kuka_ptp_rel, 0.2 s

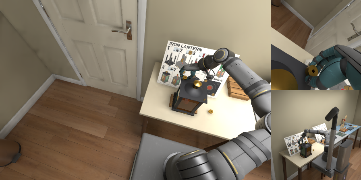R joints 57 70 85 87 -41 63 -54, 529 28 196, 0 -2 -100, 28 96 -2, 17, tips 13 24 104, 20 55 105, 5 54 105. Torso joints 567. Base. Head 16 56. Camera 8 177 747, 54 15 -83, 28 -96 0

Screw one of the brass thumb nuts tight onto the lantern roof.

PTP_REL {A1 2.23, A2 -13.93, A3 -5.69, A4 10.47, A5 -3.13, A6 -16.53, A7 27.90}
GRIP(2.5)
SET_thumb({thumb_x 0.3, thumb_y -1.9, thumb_z 0.7})
SET_index({index_x 0.2, index_y 0.2, index_z 0.6})
SET_torso({t1 1.2})
